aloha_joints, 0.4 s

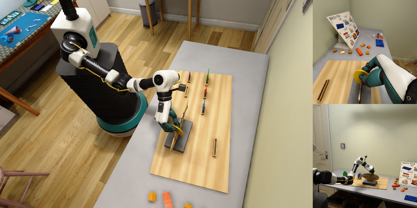R joints 66 23 60 -31 -99 103, 609 -562 176, 44 -26 -86, -51 -86 0, 0, tips 21 39 124, 23 52 126, 6 52 124, -10 43 56, -22 42 51. Torso joints 219. Base. Camera 642 -863 864, -15 52 -84, 99 7 -14
[1.152, 0.394, 1.051, -0.544, -1.730, 1.800, 0.00, 0.021, 0.039, 0.124, 0.023, 0.052, 0.126, 0.006, 0.052, 0.124, -0.010, 0.043, 0.056, -0.022, 0.042, 0.051, 0.219, 0.000, 0.000, 0.000]

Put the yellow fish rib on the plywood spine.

[1.149, 0.390, 1.047, -0.543, -1.730, 1.803, 0.00, 0.019, 0.070, 0.108, 0.019, 0.034, 0.118, 0.005, 0.038, 0.117, -0.010, 0.044, 0.056, -0.022, 0.042, 0.051, 0.218, 0.000, 0.000, 0.000]
